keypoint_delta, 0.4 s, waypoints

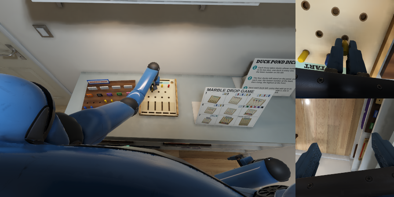R 479 749 -3, 0 100 0, -31 0 95, 94. L 36 786 544, 0 100 0, -100 0 4, 12. Base. Camera 876, 0 87 50, 100 0 0

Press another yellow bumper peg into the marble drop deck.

R500500500 L499524500512499500488499501 B500500500
